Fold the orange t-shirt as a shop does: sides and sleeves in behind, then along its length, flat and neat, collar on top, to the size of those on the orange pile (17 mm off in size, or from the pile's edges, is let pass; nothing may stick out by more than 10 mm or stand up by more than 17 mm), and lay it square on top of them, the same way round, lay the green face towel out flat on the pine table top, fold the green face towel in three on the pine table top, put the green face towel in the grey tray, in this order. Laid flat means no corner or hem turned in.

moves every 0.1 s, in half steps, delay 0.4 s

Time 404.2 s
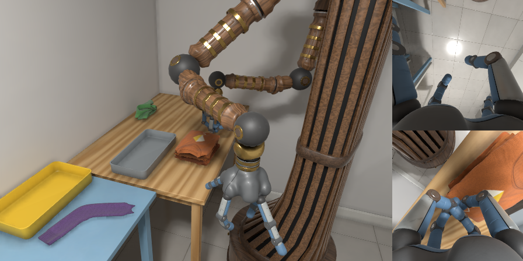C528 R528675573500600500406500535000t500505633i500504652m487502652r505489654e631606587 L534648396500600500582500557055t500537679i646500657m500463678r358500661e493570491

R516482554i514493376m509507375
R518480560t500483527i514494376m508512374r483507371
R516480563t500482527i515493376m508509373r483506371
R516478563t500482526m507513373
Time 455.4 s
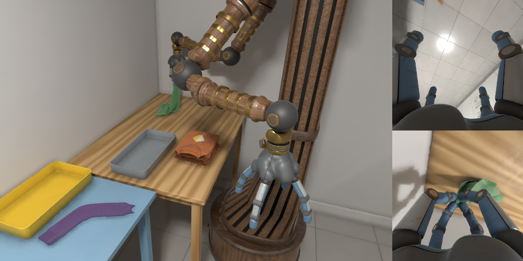C528 R473656723500600500433500426012t500484676i515500675m500516674r486500675e553597657 L559649414503600496562501578196t500610679i610500679m500391679r390500679e495578500

L484500497495508497500e523528535
L481500498496510500500e526528535
L480498499496510500500e530528534
L479498499495510497500e532528535
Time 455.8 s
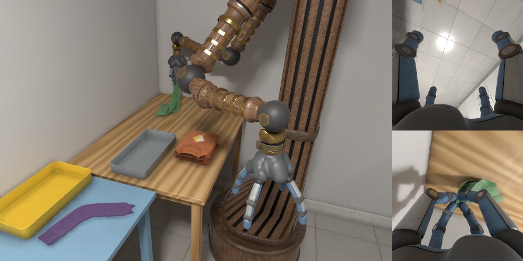C528 R473655723500600500433500426012t500484676i515500675m500516674r486500675e553597657 L556649414505600493565502576196t500610679i610500679m500391679r390500679e499584507

L474500499494512499500e535530534
L471498500496512500500e540528533
L471498500496512500500e543528532
L471500501496514500500e545526531
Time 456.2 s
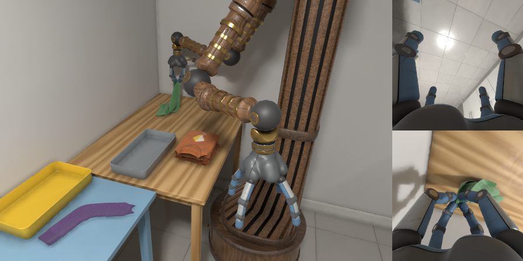C528 R473655723500600500433500426012t500484676i515500675m500516674r486500675e553597657 L551649413506599489571503571196t500610679i610500679m500391679r390500679e505590515

L467498504496514500500e549526528
L466498506496514500500e552526525
L465500508497516501500e554526522
L463498509497516501500e556522518
